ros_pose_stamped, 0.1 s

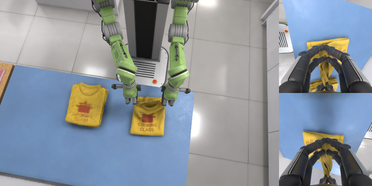R 523 15 924, 26 10 -96, -96 -7 -27, 0, tips 18 -4 147, 18 5 148, -18 9 147, -18 -7 147. L 505 195 924, 27 -7 -96, 96 8 26, 0, tips 19 2 147, 18 -8 148, -18 -8 145, -18 7 147. Base. Camera 810 105 2000, -30 -5 -95, -15 99 -1
right_pose: {position: {x: 0.5230, y: 0.0153, z: 0.9240}, orientation: {x: -0.730, y: 0.669, z: -0.061, w: 0.126}}
right_gripper: {position: 0.0000}
right_thumb: {thumb_x: 0.0184, thumb_y: -0.0038, thumb_z: 0.1470}
right_index: {index_x: 0.0184, index_y: 0.0054, index_z: 0.1481}
right_middle: {middle_x: -0.0184, middle_y: 0.0088, middle_z: 0.1468}
right_ring: {ring_x: -0.0184, ring_y: -0.0071, ring_z: 0.1468}
left_pose: {position: {x: 0.5053, y: 0.1951, z: 0.9237}, orientation: {x: 0.676, y: 0.723, z: 0.068, w: 0.122}}
left_gripper: {position: 0.0000}
left_thumb: {thumb_x: 0.0189, thumb_y: 0.0015, thumb_z: 0.1470}
left_index: {index_x: 0.0184, index_y: -0.0078, index_z: 0.1476}
left_middle: {middle_x: -0.0184, middle_y: -0.0080, middle_z: 0.1454}
left_ring: {ring_x: -0.0184, ring_y: 0.0073, ring_z: 0.1472}
base: {forward: 0.0000, left: 0.0000, turn_left: 0.000}

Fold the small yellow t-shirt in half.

right_pose: {position: {x: 0.5142, y: 0.0142, z: 0.9095}, orientation: {x: -0.729, y: 0.668, z: -0.066, w: 0.133}}
right_gripper: {position: 0.0005}
right_thumb: {thumb_x: 0.0184, thumb_y: 0.0210, thumb_z: 0.1317}
right_index: {index_x: 0.0184, index_y: -0.0323, index_z: 0.1222}
right_middle: {middle_x: -0.0184, middle_y: -0.0255, middle_z: 0.1254}
right_ring: {ring_x: -0.0184, ring_y: 0.0274, ring_z: 0.1245}
left_pose: {position: {x: 0.4975, y: 0.1942, z: 0.9091}, orientation: {x: 0.676, y: 0.722, z: 0.074, w: 0.127}}
left_thumb: {thumb_x: 0.0188, thumb_y: -0.0226, thumb_z: 0.1315}
left_index: {index_x: 0.0184, index_y: 0.0282, index_z: 0.1238}
left_middle: {middle_x: -0.0184, middle_y: 0.0233, middle_z: 0.1266}
left_ring: {ring_x: -0.0184, ring_y: -0.0276, ring_z: 0.1242}
base: {forward: -0.0001, left: 0.0000, turn_left: 0.000}
